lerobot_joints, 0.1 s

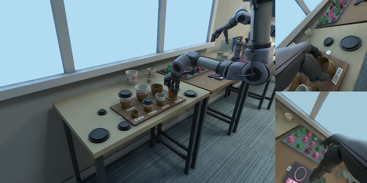R joints -14 43 135 26 -78 30, 403 -361 279, 0 0 -100, 100 0 0, 96, tips 15 -12 123, 26 105 124, 5 106 125, -16 106 122, -40 102 103. L joints -18 -2 112 19 -62 -35, 353 207 61, -1 0 -100, -87 50 0, 53, tips 15 -12 125, 23 -80 126, 5 -80 125, -11 -40 63, -27 -38 57. Torso joints 603. Base. Camera -235 973 514, 69 -58 -44, -64 -77 0
{"right_j1.pos": -14.0, "right_j2.pos": 42.5, "right_j3.pos": 135.3, "right_j4.pos": 25.9, "right_j5.pos": -77.7, "right_j6.pos": 29.6, "right_grip.pos": 100, "right_thumb_x.pos": 15.0, "right_thumb_y.pos": -12.1, "right_thumb_z.pos": 123.1, "right_index_x.pos": 25.9, "right_index_y.pos": 105.4, "right_index_z.pos": 124.4, "right_middle_x.pos": 5.0, "right_middle_y.pos": 106.3, "right_middle_z.pos": 125.3, "right_ring_x.pos": -16.1, "right_ring_y.pos": 106.2, "right_ring_z.pos": 121.7, "right_little_x.pos": -39.7, "right_little_y.pos": 102.0, "right_little_z.pos": 103.2, "left_j1.pos": -18.4, "left_j2.pos": -2.0, "left_j3.pos": 111.9, "left_j4.pos": 18.5, "left_j5.pos": -62.3, "left_j6.pos": -35.0, "left_grip.pos": 55, "left_thumb_x.pos": 15.2, "left_thumb_y.pos": -12.1, "left_thumb_z.pos": 124.7, "left_index_x.pos": 23.5, "left_index_y.pos": -80.1, "left_index_z.pos": 125.6, "left_middle_x.pos": 5.0, "left_middle_y.pos": -79.6, "left_middle_z.pos": 125.2, "left_ring_x.pos": -11.4, "left_ring_y.pos": -40.4, "left_ring_z.pos": 63.4, "left_little_x.pos": -27.1, "left_little_y.pos": -37.6, "left_little_z.pos": 57.1, "t1.pos": 603.0, "forward.pos": 0.0, "left.pos": 0.0, "turn_left.pos": 0.0}

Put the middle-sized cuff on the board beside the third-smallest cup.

{"right_j1.pos": -14.0, "right_j2.pos": 42.5, "right_j3.pos": 135.3, "right_j4.pos": 25.9, "right_j5.pos": -77.7, "right_j6.pos": 29.6, "right_grip.pos": 100, "right_thumb_x.pos": 15.0, "right_thumb_y.pos": -12.0, "right_thumb_z.pos": 123.1, "right_index_x.pos": 25.9, "right_index_y.pos": 105.4, "right_index_z.pos": 124.4, "right_middle_x.pos": 5.0, "right_middle_y.pos": 106.3, "right_middle_z.pos": 125.3, "right_ring_x.pos": -16.1, "right_ring_y.pos": 106.2, "right_ring_z.pos": 121.8, "right_little_x.pos": -39.7, "right_little_y.pos": 102.0, "right_little_z.pos": 103.2, "left_j1.pos": -18.3, "left_j2.pos": -1.9, "left_j3.pos": 111.5, "left_j4.pos": 18.6, "left_j5.pos": -62.0, "left_j6.pos": -35.0, "left_grip.pos": 52, "left_thumb_x.pos": 15.2, "left_thumb_y.pos": -14.2, "left_thumb_z.pos": 124.6, "left_index_x.pos": 23.5, "left_index_y.pos": -79.6, "left_index_z.pos": 124.8, "left_middle_x.pos": 5.0, "left_middle_y.pos": -78.2, "left_middle_z.pos": 125.0, "left_ring_x.pos": -11.3, "left_ring_y.pos": -40.4, "left_ring_z.pos": 64.1, "left_little_x.pos": -27.1, "left_little_y.pos": -37.6, "left_little_z.pos": 57.0, "t1.pos": 602.9, "forward.pos": 0.1, "left.pos": 0.1, "turn_left.pos": 0.0}
